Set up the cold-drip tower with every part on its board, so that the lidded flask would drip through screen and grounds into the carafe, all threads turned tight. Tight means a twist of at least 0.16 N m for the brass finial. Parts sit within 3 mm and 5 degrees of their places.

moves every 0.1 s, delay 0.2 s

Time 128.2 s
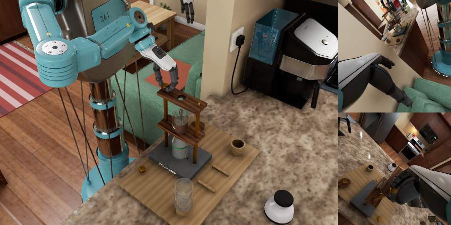C541 R494653459500600500581500442017t515531624i521563625m505564625e430603415 L519674634500600500474500597096t515512623i521394624m504394625e457588667

hold
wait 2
R500499500500497500500t500504499i500498499m500498499
R499499500500491500500t500501500i500499500m500499500
R499500500500481500500t500499500i500501500m500501500
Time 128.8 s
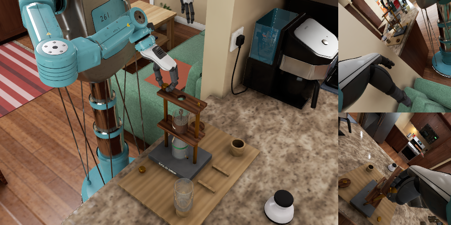C541 R494653459500600500582500443017t515531624i521563625m504564625e430603414 L519674634500600500474500597096t515512623i521394624m504394625e457588667

R499500500500471501500t500498500i500502500m500502500
R498500499500459501500t499498500i500502500m500503500
R498501499501451500500t499497500i500503500m500503500e464489490
R498501500501452500500i500503500m500503500e474484493
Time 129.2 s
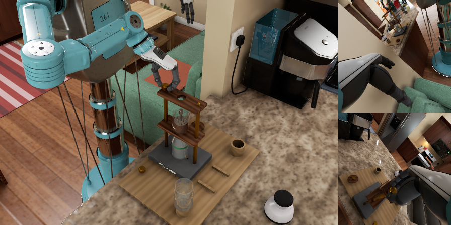C541 R494653459499600499598501481022t516529624i521566625m504566625e420601410 L519674634500600500474500597096t515512623i521394624m504394625e457588667

R499500500501456500500t500498500e487478496
R500500499500459500500t500498500i500501500m500502500
R501500498500460500500e504490500
R500501498500459500500t500498500i500501500
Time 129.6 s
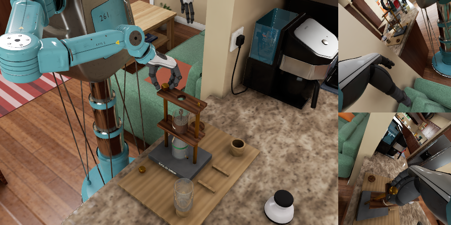C541 R493653459499600499589501545027t515527624i521568625m504569625e413594409 L519674634500600500474500597096t515512623i521394624m504394625e458588667

R500500499501457500500
R500500500501453500500
R500499500501449500500
R500499500500447500500e539506514
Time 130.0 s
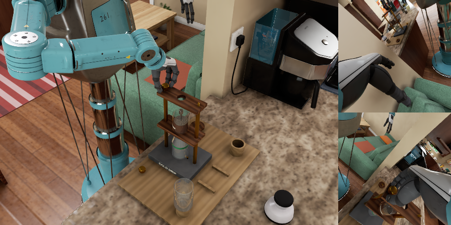C541 R493654458499600500546501589029t515525624i521569625m504570626e420596410 L519674634500600500474500597096t515512623i521394624m504394625e457588667

R501499500500446500500
R501499499500445500500
R500500499500448500500e541499524
R501500499499455500500
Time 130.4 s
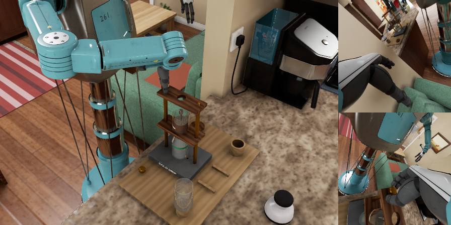C541 R493653458500600501470499596030t515525624i521569625m504570626e437598418 L519674634500600500474500597096t515512623i521394624m504394625e458588667

R501500499499468500500
R500501500499484500500
hold
hold
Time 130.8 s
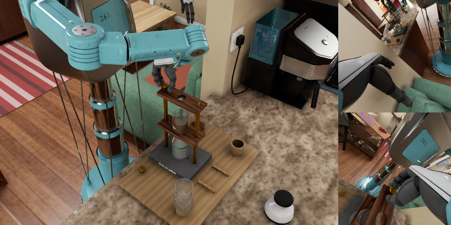C541 R494653458500600501430499571030t515525624i521569625m504570626e447598425 L519674634500600500474500597096t515512623i521394624m504394625e458588667

hold
hold
R500499500500502500500t500501501i500499501m500497500
R500499500500503500500t500507501i500494501m500492500
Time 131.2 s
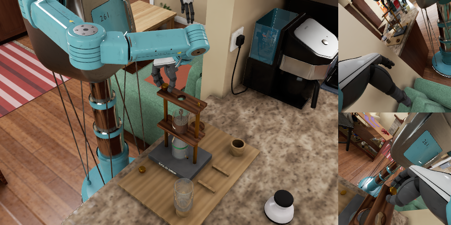C541 R494653458500600500430500571030t515525624i521569625m504570626e447598425 L519674634500600500474500597096t515512623i521394624m504394625e458588667

R500500500500505500500t500511500i500489500m500488500
R500500500500508500500t500503499i500497499m500498499
R500500499500516500500t501504498i500498498m500499498
R500501499500526500500t501508497i500496498m500498498e480499486
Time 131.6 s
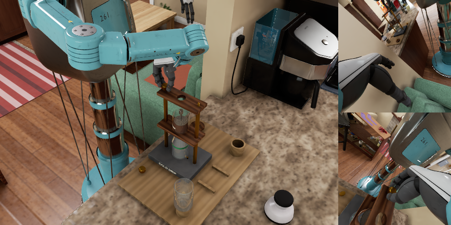C541 R494653458500600500435500576019t515530625i521563626m504563627e446598424 L519674634500600500474500597096t515512623i521394624m504394625e458588667

R499501500500538500500t501510497i499494498m500496498
R499500501500548500500t501508498
R499501501500554500500t501508498e456498478
R500501501500555499500
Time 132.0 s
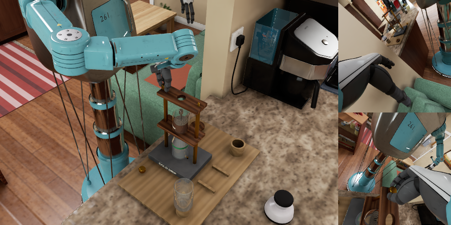C541 R493653458500600499482501598018t515531624i521564625m504564625e435598416 L519674634500600500474500597096t515512623i521394624m504394625e457588667

R500500501500553499500e459490485
R500501501500550499500
R500501501501546500500
R500500501501542500500
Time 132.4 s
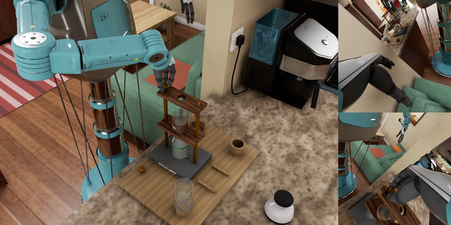C541 R493653459500600499555501583018t515531624i521564625m504564625e418595410 L519674634500600500474500597096t515512623i521394624m504394625e458588667

R500501501500540500500
R500501501500541500500e495513500
R501500501500543500500e502523501
R501500500500547500500
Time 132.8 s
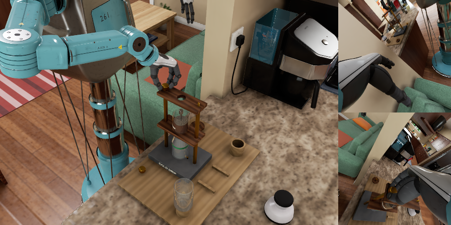C541 R493653459499600499593501538018t514531624i521564625m504564625e413594409 L519674634500600500474500597096t515512623i521394624m504394625e458588667

R501500500500551499500
R502500500500550499500
R502499500500544499500
R501499499499531500500
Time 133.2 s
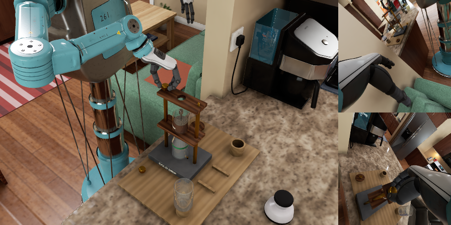C541 R494653460500600500595500469018t514531624i521564625m504564625e422601411 L519674634500600500474500597096t515512623i521394624m504394625e458588667

R500499499499515500500
Rt502507498i500495499m500498499
Rt501505499i500497500m500498500
R500500500500500501500i500496499
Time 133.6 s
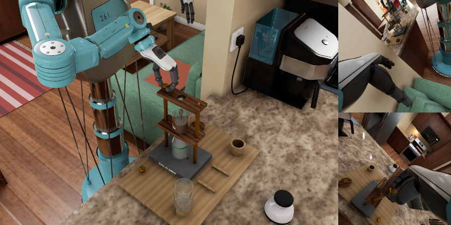C541 R494653459501600500583499444018t515531624i521564625m504564625e429603414 L519674634500600500474500597096t515512623i521394624m504394625e458588667

hold
Rt501507498i500495498m501497499
hold
hold
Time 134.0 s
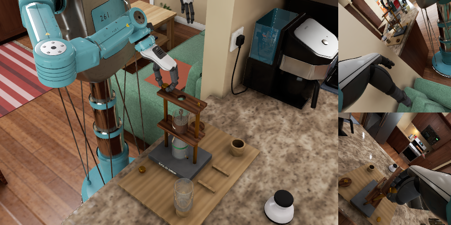C541 R494653459500600500583500444018t515531624i521564625m504564625e429603414 L519674634500600500474500597096t515512623i521394624m504394625e458588667

R500500500500496500500t500503500i500498500m500499500
R500500500500491500500t500499500i499500500m499500500
R500500500500481500500t500499500i500501500m499501500
R500500499500471500500t500498500i500502500m500502500
R500500499501462500500t500498500i500503500m500503500
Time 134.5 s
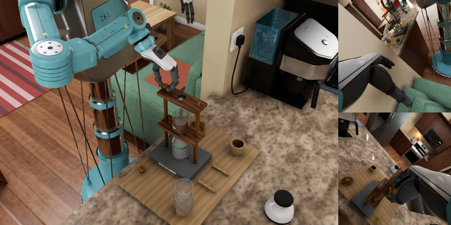C541 R494653459500600500590500457020t515530624i521564625m504564625e426603413 L519674634500600500474500597096t515512623i521394624m504394625e458588667

R499501499501456500500t500497500i500503500m500503500
R500501499500454500500m500503500
R500500498500454500500t500498500e487490497
R501500498501455500500t500498500i500501500m500502500
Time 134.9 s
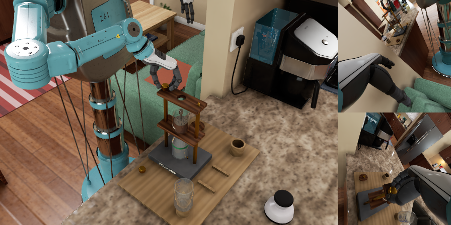C541 R494654459499600499599501516026t515527624i521567625m504568625e414600409 L519674634500600500474500597096t515512623i521394624m504394625e458588667

R502500499501456500500
R501500500500455500500
R500499500500453499500t500499500i500501500
R500500500501452500500
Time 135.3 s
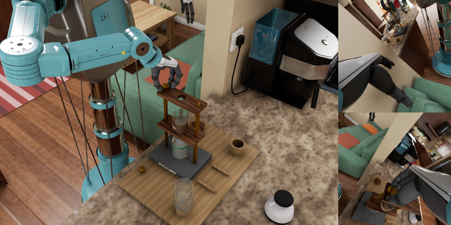C541 R494653458499600499569501572029t515525624i521568625m504569625e416599409 L519674634500600500474500597096t515512623i521394624m504394625e458588667

R500500501501452500500
R500500501500452500500e540503515
R500499500500452500500
R500499500499452500500
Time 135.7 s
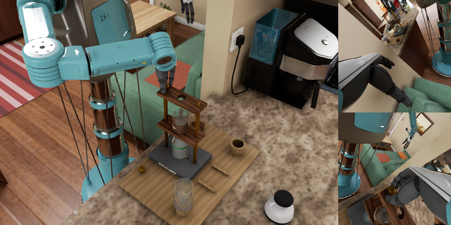C541 R494653459500600500507500600030t515525624i521569625m504570625e429602414 L519674634500600500474500597096t515512623i521394624m504394625e458588667

R500500500499452500500e540497523
R500500500499455500500
R500500500500461500500
R500500500500474500500
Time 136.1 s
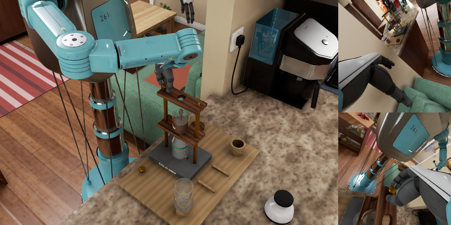C541 R494653459500600500442500581030t515525624i521569625m504570625e445601423 L519674634500600500474500597096t515512623i521394624m504394625e458588667

R500500499499489500500
hold
hold
hold
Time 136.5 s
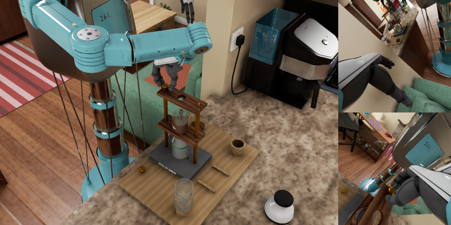C541 R494653458500600500425500566030t515525624i521569625m504570625e449601426 L519674634500600500474500597096t515512623i521394624m504394625e458588667

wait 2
R500500500500501500500t500503500i500498500m500496500
R500500500500503500500t500509500i500492500m500490500
R500500501500505500500t500511500i500490500m500488500
R500500500500508500500t500509500i500490500m501494499
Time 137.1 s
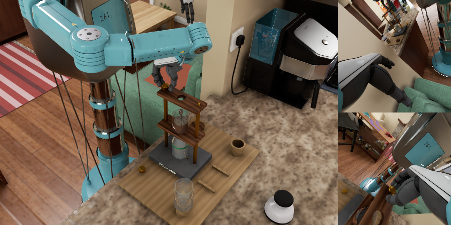C541 R494653458500600500426500567024t515527624i521567625m504566626e449601426 L519674634500600500474500597096t515512623i521394624m504394625e458588667

R500501500500516500500t500500499i499500500m501499500
R500501499500525500500t501505498i499498499m501499499e483501487
R500502499500537499500t502509497i499495498m500497499
R500501499500547499500t502512497i500492498m500496498e463498476
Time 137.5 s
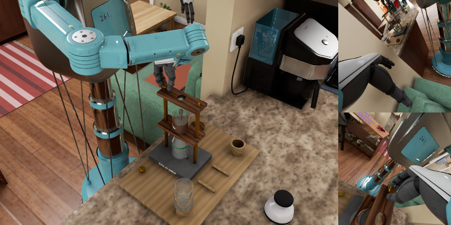C541 R494653459499600500443500582019t514529624i521564626m504562626e445602423 L519674634500600500474500597096t515512623i521394624m504394625e458588667

R500501499500552500500i500492497
R500501500501553500500t502511497m500495498
R500501500501554499500
R499501500500552499500
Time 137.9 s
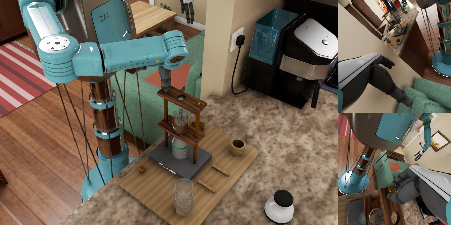C541 R494653458499600499512501599017t515531624i522563625m504561625e428601413 L519674634500600500474500597096t515512623i521394624m504394625e458588667

R499501500501546500500e470490491
R499500500501537500500
R500500501501522500500
hold
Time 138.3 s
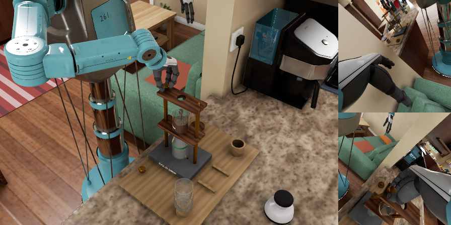C541 R494653458500600500570500571016t515531624i522564625m504561625e415598409 L519674634500600500474500597096t515512623i521394624m504394625e458588667

hold
R500500500500500500500
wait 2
R500501500500512500500t504519494i499488497m500494498
R500501500500522500500t506527489i499483494m500491496
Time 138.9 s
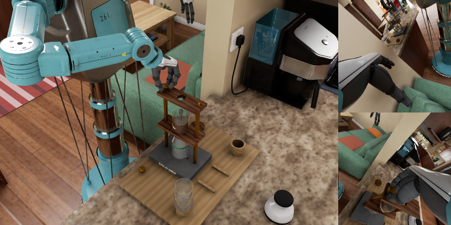C541 R494653458500600500575500566017t514531624i522563625m504561625e414598409 L519674634500600500474500597096t515512623i521394624m504394625e458588667

R499500500500517500500t506528489i498483494
Ri498482493m501491496
hold
hold
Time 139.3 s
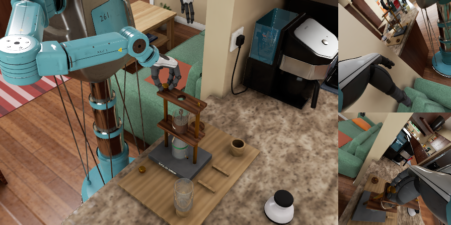C541 R494653458500600500587500549015t513532624i522563625m503560625e412597409 L519674634500600500474500597096t515512623i521394624m504394625e458588667

R500501500500512500500
R500501500500522500500
R500500500500517500500
hold
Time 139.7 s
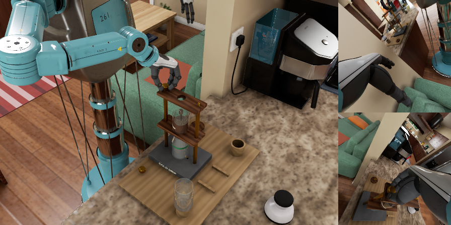C541 R494653458500600500592500539015t513532624i521563625m504560625e412598408 L519674634500600500474500597096t515512623i521394624m504394625e458588667

hold
Rt508527489
R500500500500502500500
R500500500500509500500
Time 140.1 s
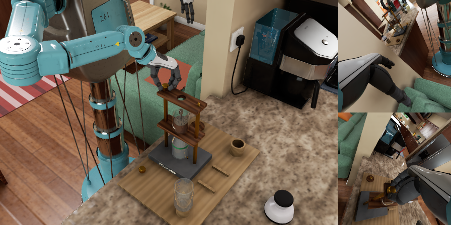C541 R494653458500600500595500530015t513532624i521563625m504560625e412598409 L519674634500600500474500597096t515512623i521394624m504394625e458588667

R500500499500516500500
R500500499500513500500
Rt509527489
hold
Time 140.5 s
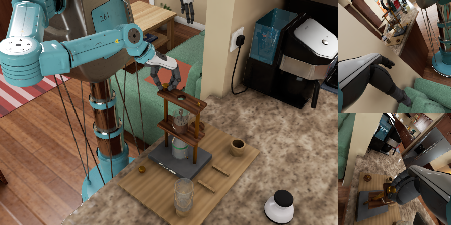C541 R494653458500600500599500515015t513532624i521563625m504560625e413599409 L519674634500600500474500597096t515512623i521394624m504394625e458588667

hold
R500500500499509500500
R500500500499516500500
R500500500500513500500
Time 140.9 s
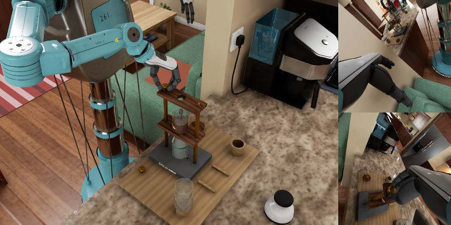C541 R494653458500600500600500510015t513532624i521563625m504560625e414599409 L519674634500600500474500597096t515512623i521394624m504394625e458588667

Rt511528489
hold
hold
R500500500500507500500e505498501
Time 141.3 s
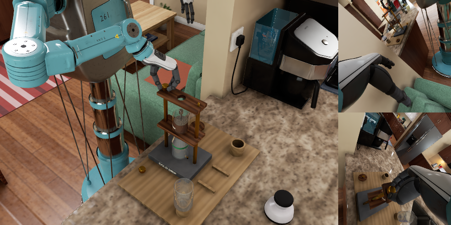C541 R494653458500600500600500499015t513532624i522563625m504560625e415599409 L519674634500600500474500597096t515512623i521394624m504394625e458588667

R500500500500513500500
R500500500500511500500
hold
hold
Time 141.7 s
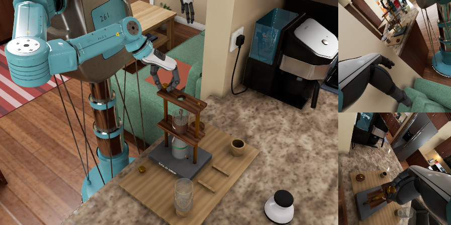C541 R494653459500600500599500487015t513532624i522563625m504560625e417599410 L519674634500600500474500597096t515512623i521394624m504394625e457588667

R500500499500497500500t510522492i499486495m500494497
R500499499500493500500t503507498i499495498m500498499
Rt500499500i500501500m500501500
Ri499501500
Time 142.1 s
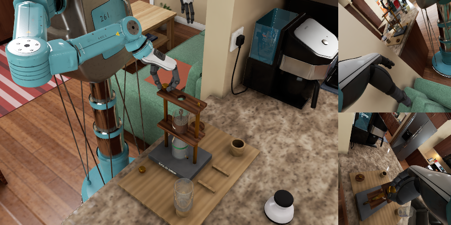C541 R494653458500600500600500492015t513531624i522563625m503560625e416599409 L519674634500600500474500597096t515512623i521394624m504394625e457588667

Rt500498500i500501500m500502500
Rt500498500i500502500m500503500
Rt500494500i500505500m500508500
Rt501492500i499510500m500510500
Rt502493500i499507500
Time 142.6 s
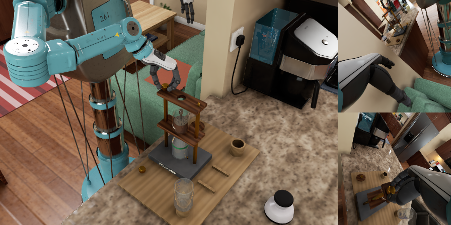C541 R494653458500600500600500493021t513528624i522566625m504563625e416599409 L519674634500600500474500597096t515512623i521394624m504394625e457588667

Rt502496500i499502500
R500499500i500499500
R500491500t501497500i500501500m501503500
R500482498
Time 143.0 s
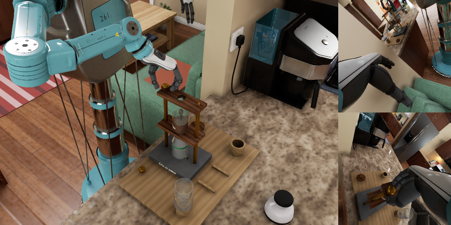C541 R494653458500600500600500492037t514521624i521573625m504572625e416599409 L519674634500600500474500597096t515512623i521394624m504394625e457588667

R498477485
R495480471500501500500i500501500m500501500
R491495459500503500500
R487512454500503500500
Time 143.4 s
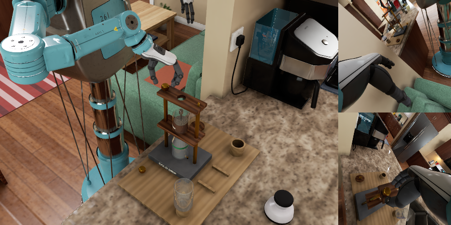C541 R493646454500600500600500492041t515519624i521575625m504575625e411595408 L519674634500600500474500597096t515512623i521394624m504394625e457588667

R484528458500503500500
R481539467e470506501
R480546478499502500500e478507502
R480549487499502500500
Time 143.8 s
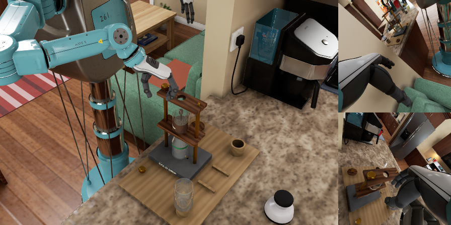C541 R488652437500600500599500488041t515519624i521575625m504575625e396597408 L519674634500600500474500597096t515512623i521394624m504394625e457588667

R481552493500502500500
R482553495
R484553498500501500500
R486554501
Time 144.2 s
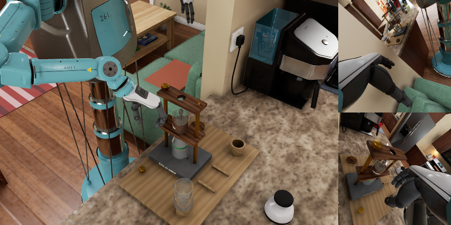C541 R479674431500600500599500486042t515519624i521575625m504575625e391602408 L519674634500600500474500597096t515512623i521394624m504394625e458588667

R489554503500501500500
R491554504
R494552505e514524505
R496547506
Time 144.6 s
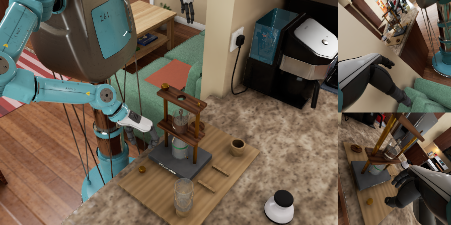C541 R474697432500600500599500484042t515519624i521575625m504575625e393612410 L519674634500600500474500597096t515512623i521394624m504394625e458588667

R498535505
R498523504
R499511501
hold
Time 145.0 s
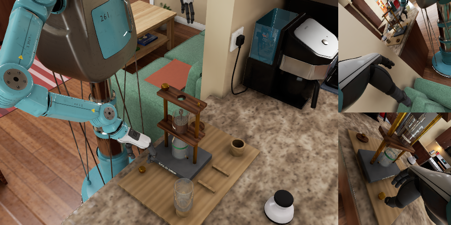C541 R472714434500600500599500484042t515519624i521575625m504575625e398620413 L519674634500600500474500597096t515512623i521394624m504394625e458588667

hold
hold
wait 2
R501506500
R501514501
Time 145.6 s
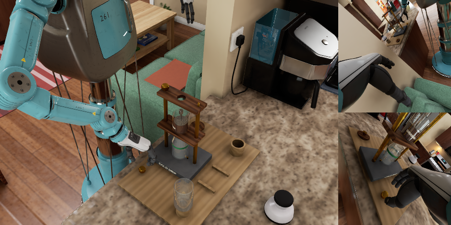C541 R472716434500600500599500484042t515519624i521575625m504575625e398621413 L519674634500600500474500597096t515512623i521394624m504394625e458588667

R501520501
R500521500
R500518500
R500512500
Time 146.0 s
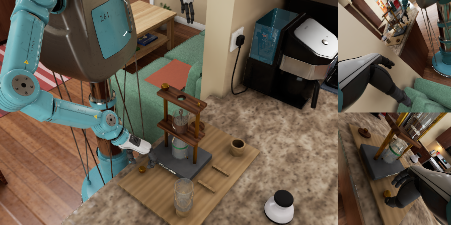C541 R472722434500600500599500484042t515519624i521575625m504575625e400626415 L519674634500600500474500597096t515512623i521394624m504394625e458588667

R500506500
hold
hold
hold
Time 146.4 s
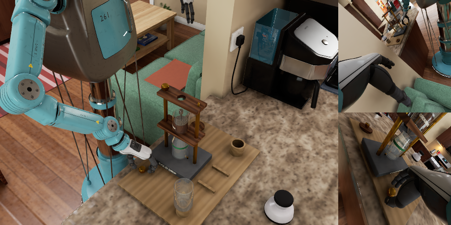C541 R472727434500600500599500484042t515519624i521575625m504575625e400628416 L519674634500600500474500597096t515512623i521394624m504394625e458588667

R500500500
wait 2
Rt500505500i500494500m500495500
R500501500t500511500i500489500m500489500
Rt500511500i500488500m500488500
R500502500t500510500i500494500m500489500
Rt500503500i500494500m500495500
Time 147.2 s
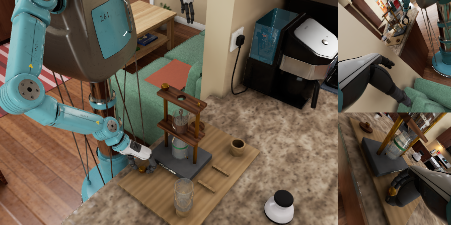C541 R472727434500600500599500484024t515527624i521566626m504566625e400628416 L519674634500600500474500597096t515512623i521394624m504394625e458588667

Rt500498500i500499500m500500499
R500500500t500504499i500495499m500499499
Rt501511496i499493497m500497498
Rt501510497i500494498m500497499
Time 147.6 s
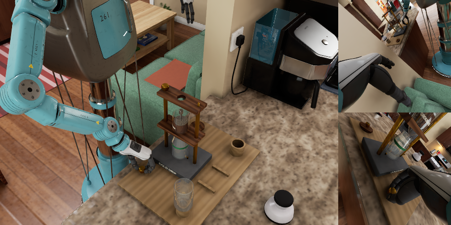C541 R472727434500600500599500484020t515528624i521562626m504563625e400629416 L519674634500600500474500597096t515512623i521394624m504394625e458588667

Rt500507498i500496498
Rt500507498i500495498
hold
Rt500508498i499494499m500496499
